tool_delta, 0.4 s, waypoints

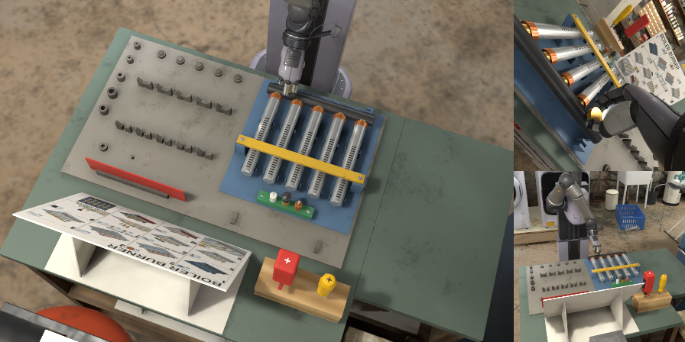R 116 1264 752, -3 100 1, -23 0 -97, 19, tips 12 23 104, 20 53 105, 4 56 105, -9 36 47. Base. Camera 1344, 2 92 39, 100 -3 0

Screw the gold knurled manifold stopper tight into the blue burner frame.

R498500500504499623485t503521494i498489496m500490496r500500501 B499500500
